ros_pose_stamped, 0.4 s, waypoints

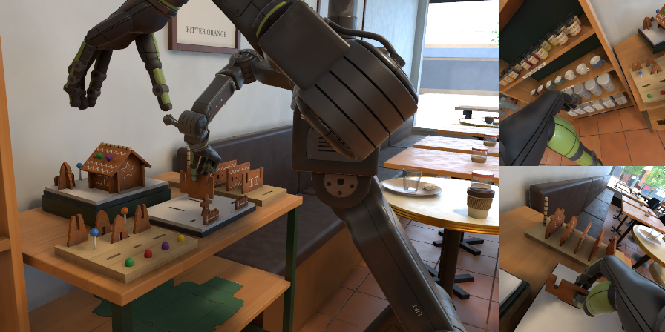R 432 -276 900, 25 -9 -96, -33 -94 0, 4, tips 15 37 124, 24 55 125, 6 56 125, -10 42 56, -22 41 51. L 306 400 1187, 0 0 -100, -100 0 0, 96, tips 15 12 123, 21 -106 124, 4 -106 125, -13 -107 122, -28 -104 102. Base. Camera 11 958 1236, 20 -95 -22, -98 -21 2
right_pose: {position: {x: 0.4320, y: -0.2760, z: 0.9003}, orientation: {x: 0.977, y: -0.166, z: 0.132, w: 0.024}}
right_gripper: {position: 0.0038}
right_thumb: {thumb_x: 0.0150, thumb_y: 0.0368, thumb_z: 0.1241}
right_index: {index_x: 0.0243, index_y: 0.0554, index_z: 0.1252}
right_middle: {middle_x: 0.0063, middle_y: 0.0558, middle_z: 0.1254}
right_ring: {ring_x: -0.0099, ring_y: 0.0419, ring_z: 0.0562}
right_little: {little_x: -0.0217, little_y: 0.0412, little_z: 0.0512}
left_pose: {position: {x: 0.3064, y: 0.4003, z: 1.1875}, orientation: {x: 0.707, y: -0.707, z: -0.001, w: 0.001}}
left_gripper: {position: 0.0960}
left_thumb: {thumb_x: 0.0151, thumb_y: 0.0120, thumb_z: 0.1231}
left_index: {index_x: 0.0211, index_y: -0.1057, index_z: 0.1242}
left_middle: {middle_x: 0.0040, middle_y: -0.1062, middle_z: 0.1253}
left_ring: {ring_x: -0.0125, ring_y: -0.1069, ring_z: 0.1215}
left_little: {little_x: -0.0281, little_y: -0.1044, little_z: 0.1022}
base: {forward: 0.0000, left: 0.0000, turn_left: 0.000}

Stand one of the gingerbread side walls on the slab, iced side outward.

right_pose: {position: {x: 0.4332, y: -0.2771, z: 0.8912}, orientation: {x: 0.976, y: -0.177, z: 0.127, w: 0.025}}
right_gripper: {position: 0.0000}
right_thumb: {thumb_x: 0.0162, thumb_y: 0.0466, thumb_z: 0.1210}
right_index: {index_x: 0.0232, index_y: 0.0512, index_z: 0.1237}
right_middle: {middle_x: 0.0060, middle_y: 0.0521, middle_z: 0.1237}
right_ring: {ring_x: -0.0104, ring_y: 0.0414, ring_z: 0.0568}
right_little: {little_x: -0.0210, little_y: 0.0405, little_z: 0.0518}
left_pose: {position: {x: 0.3064, y: 0.3995, z: 1.1878}, orientation: {x: 0.707, y: -0.707, z: 0.000, w: 0.000}}
base: {forward: -0.0002, left: -0.0001, turn_left: 0.000}
